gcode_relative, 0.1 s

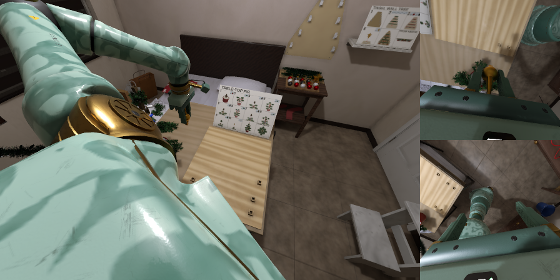R 337 -235 649, 0 0 -100, 0 -100 0, 110. L 243 512 420, 2 0 -100, -80 -60 -2, 32. Base. Head 56 49. Camera 60 65 819, 37 55 -75, 83 -56 0

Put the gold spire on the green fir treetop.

T2 G91 G1 X-10.7 Y20.4 Z14.4 A0.0 B0.0 C0.0 S0.3
